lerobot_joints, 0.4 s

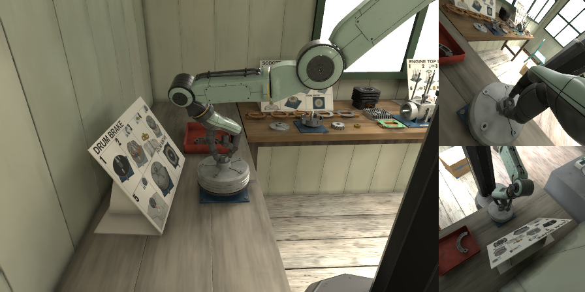R joints 30 37 46 -21 -113 143, 487 -328 134, 0 0 -100, -100 -7 0, 14, tips 20 33 149, 21 78 150, 8 54 76, -13 52 67. Torso joints 811. Camera 729 441 575, -25 -85 -45, -96 29 0
{"j1.pos": 29.6, "j2.pos": 36.7, "j3.pos": 46.1, "j4.pos": -21.4, "j5.pos": -113.4, "j6.pos": 143.0, "grip.pos": 12, "thumb_x.pos": 19.5, "thumb_y.pos": 33.4, "thumb_z.pos": 148.7, "index_x.pos": 21.1, "index_y.pos": 78.0, "index_z.pos": 149.9, "middle_x.pos": 8.1, "middle_y.pos": 54.4, "middle_z.pos": 75.6, "ring_x.pos": -13.4, "ring_y.pos": 52.1, "ring_z.pos": 67.1, "t1.pos": 811.1}

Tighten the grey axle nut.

{"j1.pos": 26.3, "j2.pos": 27.6, "j3.pos": 61.9, "j4.pos": -32.0, "j5.pos": -109.1, "j6.pos": 118.3, "grip.pos": 19, "thumb_x.pos": 19.5, "thumb_y.pos": 27.3, "thumb_z.pos": 148.3, "index_x.pos": 20.1, "index_y.pos": 84.4, "index_z.pos": 149.7, "middle_x.pos": 8.1, "middle_y.pos": 53.4, "middle_z.pos": 82.7, "ring_x.pos": -13.4, "ring_y.pos": 51.2, "ring_z.pos": 73.3, "t1.pos": 811.0}
